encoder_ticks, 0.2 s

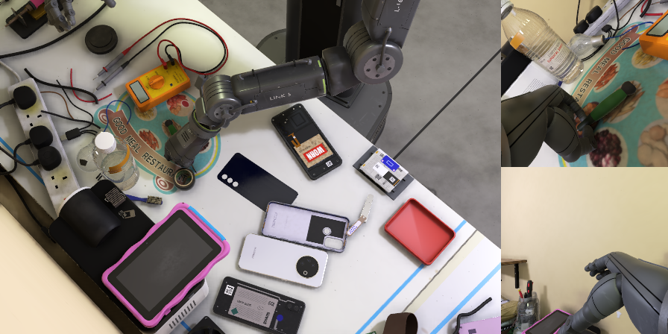R joints 21 74 -27 135 30 -18 91, 477 -157 417, 34 79 -51, 86 -5 50, 81, tips 13 -10 103, 18 89 104, 3 90 105, -11 90 102, -24 88 86. L joints 20 8 -50 79 6 -52 24, 478 -31 -2, 0 0 -100, -88 47 0, 2, tips 15 -27 90, 16 -46 91, 5 -36 55, -8 -34 49, -18 -34 44. Torso joints 804. Base. Camera 904 445 1380, -32 -23 -92, -53 85 -3
2288,2894,1741,3581,2385,1840,3078,81,13,-10,103,18,89,104,3,90,105,-11,90,102,-24,88,86,2274,2135,1474,2943,2116,1461,2318,2,15,-27,90,16,-46,91,5,-36,55,-8,-34,49,-18,-34,44,804,0,0,2048

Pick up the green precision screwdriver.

2289,2894,1741,3581,2385,1840,3078,81,13,-10,103,18,89,104,3,90,105,-11,90,102,-24,88,86,2273,2137,1474,2953,2117,1453,2318,0,15,-36,86,17,-39,87,5,-37,55,-8,-35,49,-18,-34,44,804,0,0,2048
